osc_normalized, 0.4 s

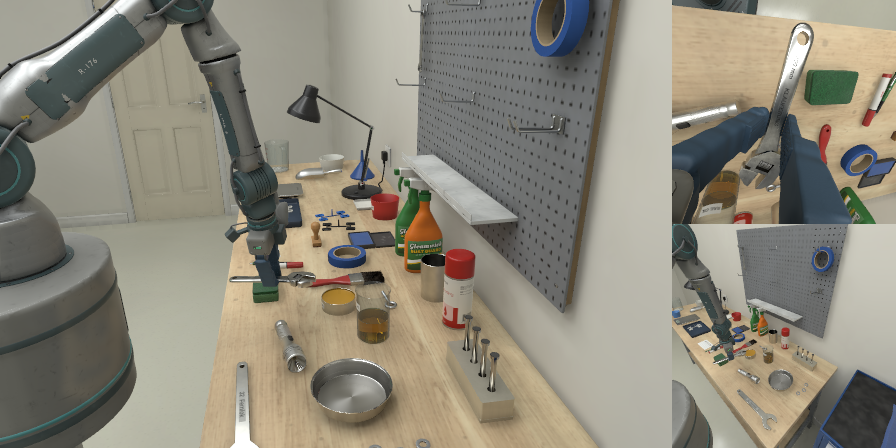R 502 -113 112, 21 9 -97, 85 48 22, 20. Camera -217 -880 644, 73 58 -37, 61 -79 -3

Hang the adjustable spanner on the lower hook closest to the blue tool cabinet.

[-0.087, -0.424, 0.429, 0.008, -0.079, -0.603, 1.00]
